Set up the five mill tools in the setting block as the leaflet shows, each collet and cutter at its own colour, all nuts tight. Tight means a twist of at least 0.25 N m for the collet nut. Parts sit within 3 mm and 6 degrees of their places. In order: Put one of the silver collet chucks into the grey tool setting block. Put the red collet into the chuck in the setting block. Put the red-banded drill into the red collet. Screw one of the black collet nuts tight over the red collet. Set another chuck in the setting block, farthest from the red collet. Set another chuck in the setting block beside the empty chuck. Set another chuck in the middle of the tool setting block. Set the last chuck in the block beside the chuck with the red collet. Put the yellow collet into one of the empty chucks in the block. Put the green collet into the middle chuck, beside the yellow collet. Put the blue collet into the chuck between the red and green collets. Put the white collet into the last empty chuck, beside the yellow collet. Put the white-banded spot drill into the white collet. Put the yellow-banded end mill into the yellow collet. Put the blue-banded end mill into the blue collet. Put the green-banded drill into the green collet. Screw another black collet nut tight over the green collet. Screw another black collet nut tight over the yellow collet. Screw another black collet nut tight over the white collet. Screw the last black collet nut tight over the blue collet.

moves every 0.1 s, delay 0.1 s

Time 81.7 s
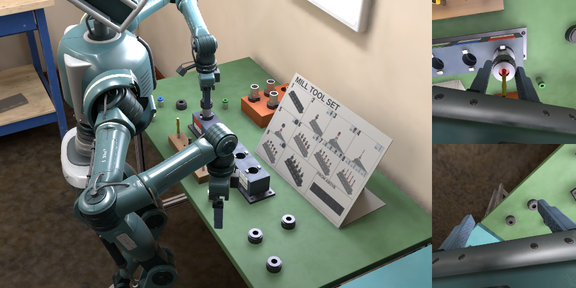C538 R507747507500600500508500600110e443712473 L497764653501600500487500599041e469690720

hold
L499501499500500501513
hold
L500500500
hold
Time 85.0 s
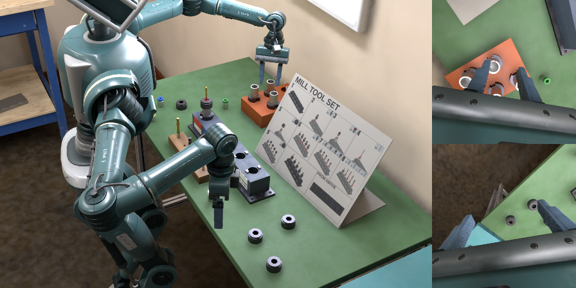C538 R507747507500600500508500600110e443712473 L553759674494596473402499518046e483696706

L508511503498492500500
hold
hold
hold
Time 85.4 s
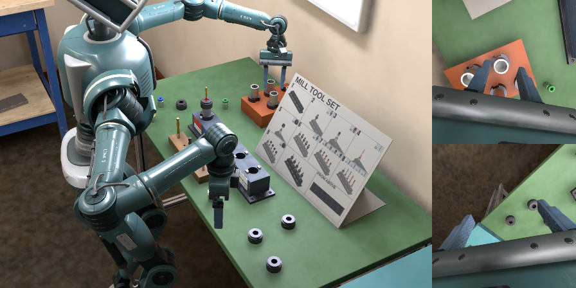C538 R507747507500600500508500600110e443712473 L556762675497595470400499508046e484699704

L500500500
hold
hold
hold
L501500500
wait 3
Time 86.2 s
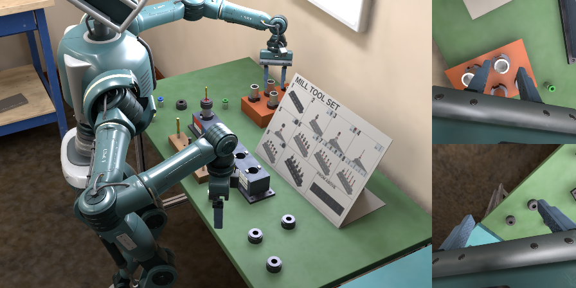C538 R507747507500600500508500600110e443712473 L556762675497595470400500508046e484699704

L501506500
L502513500
L501517500
L501518501
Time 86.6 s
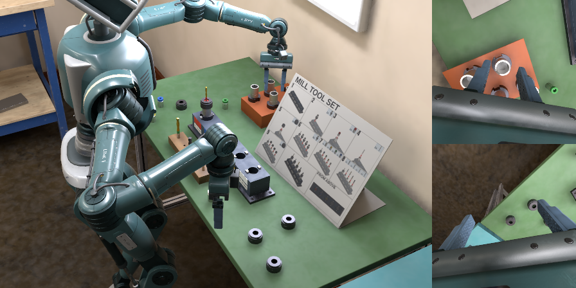C538 R507747507500600500508500600110e443712473 L557766675497595470400500508046e485701704

L500517501
L500514500
L500510499
L501505500
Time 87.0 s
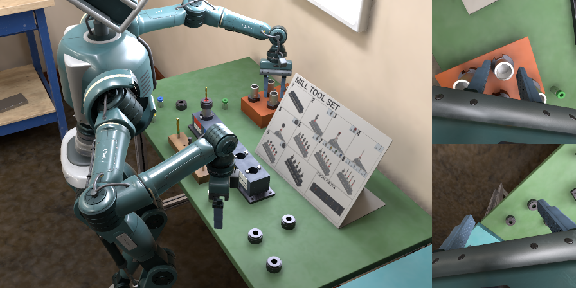C538 R507747507500600500508500600110e443712473 L557773675497595470400500508046e485704702

hold
hold
L499500500500500500472
hold
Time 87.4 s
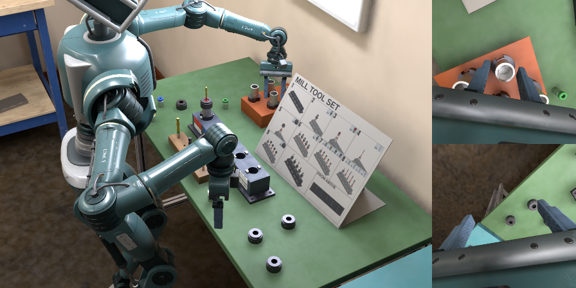C538 R507747507500600500508500600110e443712473 L557773675497595470400500508046e485705702

L500500500
hold
hold
hold
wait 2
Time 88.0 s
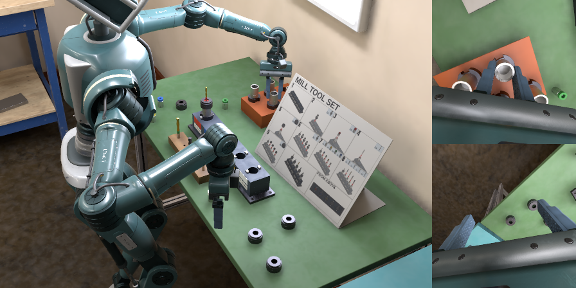C538 R507747507500600500508500600110e443712473 L557773675497595470400500508030e485705702

L500491500
L500481500
L501470500
L500463498500499499500e497479505
L495466490500493499500e494476510
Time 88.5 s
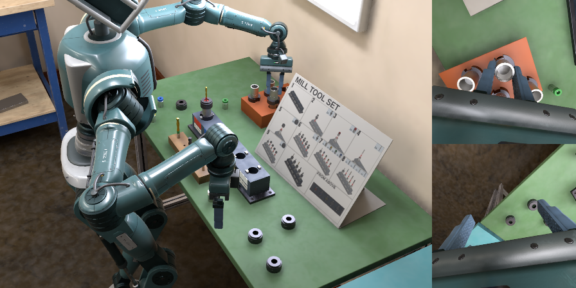C538 R507747507500600500508500600110e443712473 L557767675497595470400500508030e485702703

L489473480500487500500
L483481471499484500500
L481486466499483499500
L480491464500482500500
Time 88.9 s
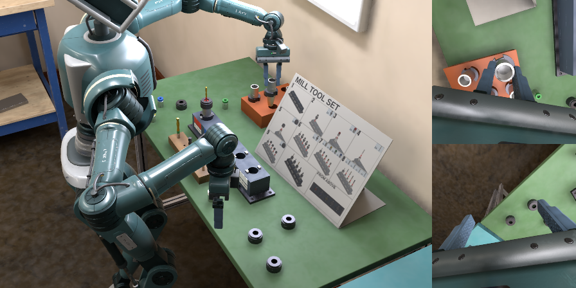C538 R507747507500600500508500600110e443712473 L553755667503595470400500492030e481693709

L480493463500482500500
L480494463500482500500
L480494464499482500500
L482494462499482500500e503481490
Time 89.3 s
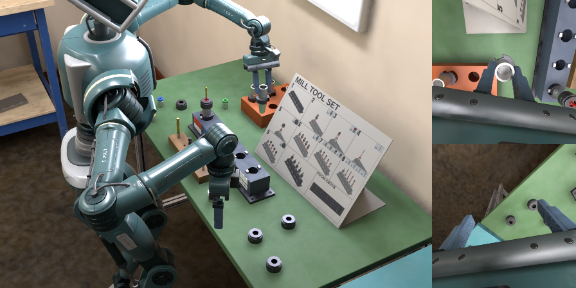C538 R507747507500600500508500600110e443712473 L544753651511596473406501466030e478686710

L484495462500482500500
L486495461500482500500
L487495460499482500500
L489495460499482500500
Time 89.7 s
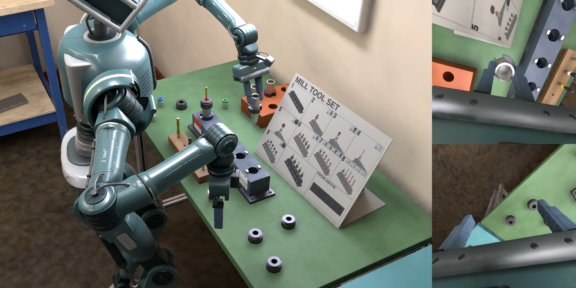C538 R507747507500600500508500600110e443712473 L537751634518596476419501442030e481679704

L492494460500482500500
L494494459500482500500e512483461
L496494460500482500500e510485459
L497495460500482500500e509489457
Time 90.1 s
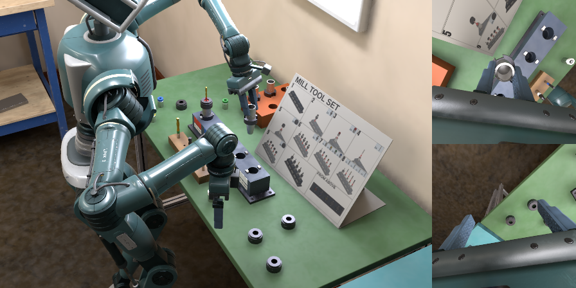C538 R507747507500600499508501600110e443711473 L533750616523596482437500422030e486672689

L498496459500483499500e508492455
L499496459499483499500e506494454
L499498459499482500500
L498501460500482500500
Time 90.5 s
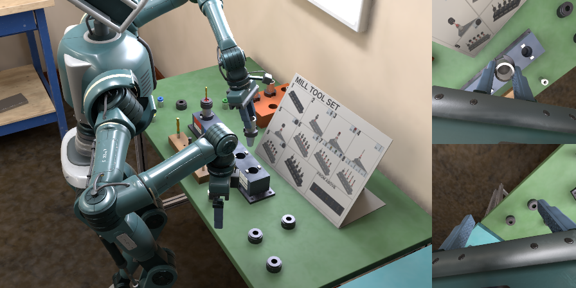C538 R507747507500600499508501600110e443712473 L532749599527596488460500408030e490668670

L499504464500484499500
L499508475500488499500
L499510486500492499500
L500506495499496500500
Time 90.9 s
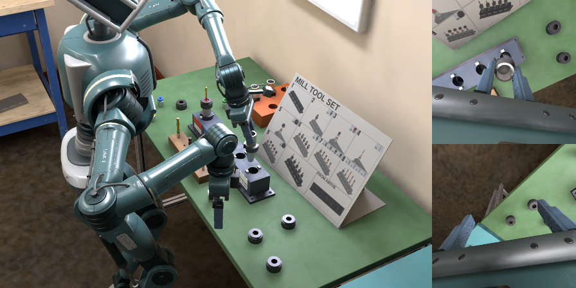C538 R507747507500600500508500600110e443712473 L531751583529596495483500401030e490670651

L500501499
hold
hold
hold
